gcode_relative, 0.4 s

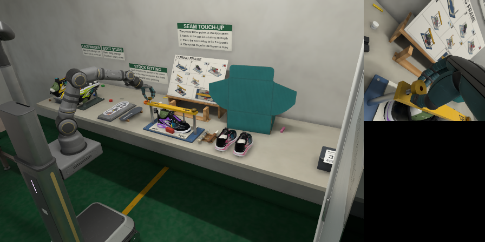R 567 -182 204, 4 -17 -98, 94 -32 9, 24, tips 12 19 104, 18 55 105, 4 55 105. Base. Camera -683 -1275 922, 72 49 -48, 53 -84 -7

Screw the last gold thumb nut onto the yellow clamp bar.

G91 G1 X0.2 Y1.2 Z-5.6 A0.0 B0.0 C0.0 S9.5
M100 (thumb) 1.0 0.1 0.0
